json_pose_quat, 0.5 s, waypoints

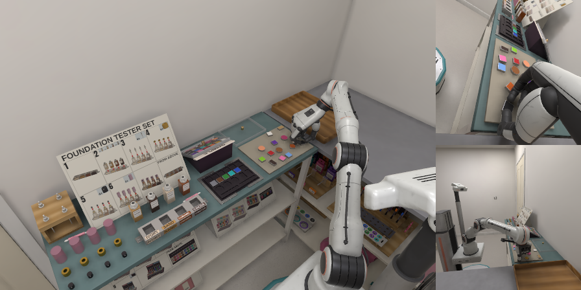R 550 -390 13, 0 0 -100, 36 93 0, 7, tips 24 45 155, 25 86 157, 9 61 101, -14 57 90, -30 56 81. Base. Camera -45 585 930, 60 -46 -66, -61 -79 0
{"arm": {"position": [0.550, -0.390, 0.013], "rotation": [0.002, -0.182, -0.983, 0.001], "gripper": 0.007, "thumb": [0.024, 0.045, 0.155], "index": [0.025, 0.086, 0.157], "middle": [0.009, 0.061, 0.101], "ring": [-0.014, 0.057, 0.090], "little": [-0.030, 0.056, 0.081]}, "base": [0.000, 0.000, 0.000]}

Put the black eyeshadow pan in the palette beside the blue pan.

{"arm": {"position": [0.557, -0.348, 0.043], "rotation": [-0.006, -0.256, -0.967, -0.004], "gripper": 0.000, "thumb": [0.025, 0.053, 0.152], "index": [0.026, 0.078, 0.154], "middle": [0.009, 0.061, 0.093], "ring": [-0.014, 0.058, 0.083], "little": [-0.030, 0.058, 0.075]}}
